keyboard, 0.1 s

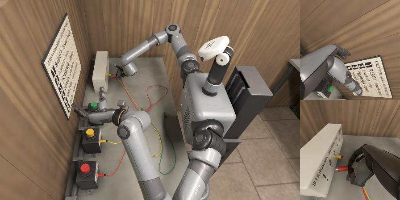R -183 844 984, -56 83 2, 12 6 99, 0, tips 16 38 107, 24 52 108, 6 45 63, -13 42 57. L -200 516 470, -53 -8 84, 79 -39 47, 96, tips 17 13 122, 29 -106 123, 6 -107 125, -18 -107 121. Base. Camera 931, 5 73 68, 100 -6 0

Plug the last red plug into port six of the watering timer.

R> d4 f1 w23 k1 e2 l1
